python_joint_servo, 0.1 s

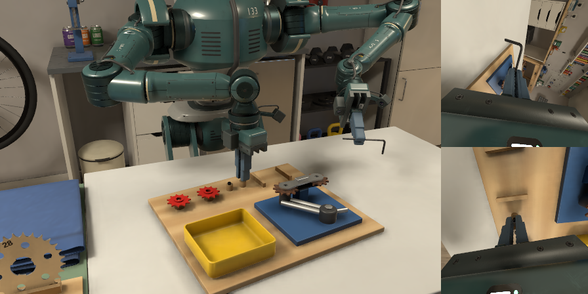R joints 75 30 -84 100 -102 91 -35, 443 -91 844, -1 0 -100, 97 25 -1, 7. L joints 104 57 -126 126 9 -40 4, 515 160 926, 80 -35 -49, 45 -19 87, 3. Torso joints 346. Base. Camera 1187 -393 1271, -87 29 -41, 32 95 -1
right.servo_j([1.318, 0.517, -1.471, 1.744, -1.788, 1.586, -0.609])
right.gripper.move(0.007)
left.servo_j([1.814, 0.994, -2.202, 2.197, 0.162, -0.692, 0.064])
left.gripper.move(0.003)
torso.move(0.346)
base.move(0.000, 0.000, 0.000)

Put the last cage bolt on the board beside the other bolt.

right.servo_j([1.316, 0.517, -1.471, 1.744, -1.789, 1.584, -0.609])
right.gripper.move(0.000)
left.gripper.move(0.000)
